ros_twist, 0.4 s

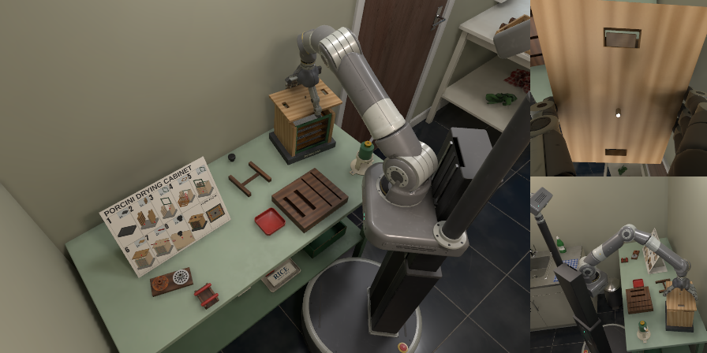R 380 -560 264, -1 -1 -100, 55 -83 0, 152, tips 0 -107 166, 30 105 168, 0 105 169, -30 105 168. Base. Camera 372 781 1357, 9 -63 -77, -99 -12 -1

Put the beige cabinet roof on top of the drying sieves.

twist: {linear: {x: -0.003, y: 0.002, z: -0.012}, angular: {x: 0.00, y: 0.00, z: 0.00}}
gripper: {position: 0.152}
thumb: {thumb_x: 0.000, thumb_y: 0.000, thumb_z: 0.000}
index: {index_x: 0.000, index_y: 0.000, index_z: 0.000}
middle: {middle_x: 0.000, middle_y: 0.000, middle_z: 0.000}
ring: {ring_x: 0.000, ring_y: 0.000, ring_z: 0.000}
cmd_vel: {linear: {x: 0.000, y: 0.000}, angular: {z: 0.000}}
